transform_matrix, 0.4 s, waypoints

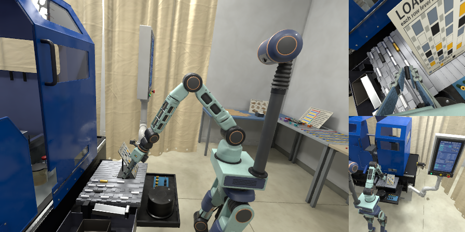R 597 23 911, 46 2 -89, -28 -95 -17, 16. Base. Camera 375 886 1514, -2 -96 -26, -100 0 9
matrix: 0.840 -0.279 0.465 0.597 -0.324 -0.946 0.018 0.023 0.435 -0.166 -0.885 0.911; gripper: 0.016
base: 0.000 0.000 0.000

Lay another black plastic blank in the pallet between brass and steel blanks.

matrix: 0.789 -0.090 0.608 0.648 -0.085 -0.996 -0.038 0.025 0.609 -0.022 -0.793 0.904; gripper: 0.000
